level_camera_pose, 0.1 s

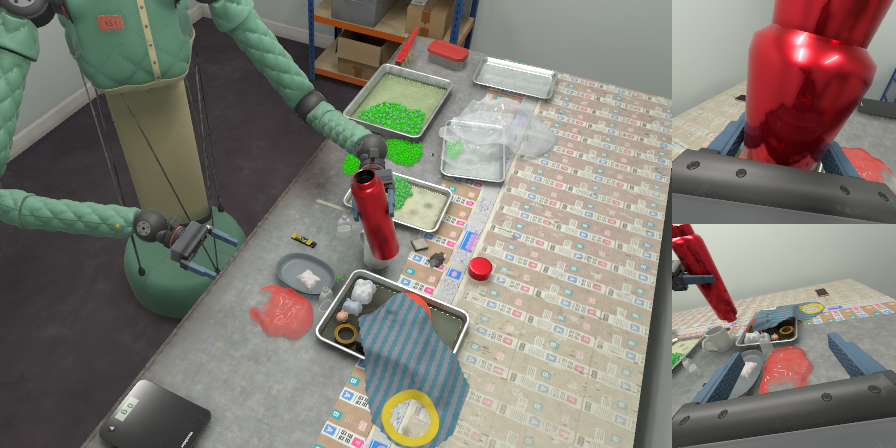R -277 1171 992, 92 22 -34, -34 -3 -94, 110. L 110 1084 1071, 0 22 -98, -96 26 6, 81. Camera 1376, 1 72 69, 100 -1 0
R431793498592522466466497406110 L527771518500522402404526506081

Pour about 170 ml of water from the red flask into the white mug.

R420794489591513462462498408110 L515770510492522403403523513071
